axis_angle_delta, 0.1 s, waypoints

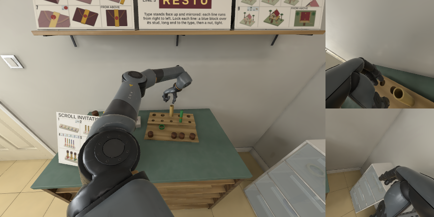R 543 -205 431, 0 0 -100, 100 0 0, 96, tips 17 -13 122, 29 106 123, 6 107 125, -18 107 121. L 576 583 182, 0 0 -100, 32 -95 0, 38, tips 17 -19 124, 26 -74 125, 6 -74 125, -13 -40 66. Base. Head 52 37. Camera 104 69 635, 49 63 -60, 79 -62 0

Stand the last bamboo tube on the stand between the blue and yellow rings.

right position: 0.0 0.0 0.0; rotation: 0.84 0.51 0.19 0.1
left position: 1.8 -0.9 -1.6; rotation: 0.34 -0.16 -0.93 0.4; gripper: 3.9; thumb: 0.0 0.0 0.0; index: 0.0 0.0 0.0; middle: 0.0 0.0 0.0; ring: 0.0 0.0 0.0
base: 0.1 0.0 0.0
head: -0.5 -0.1
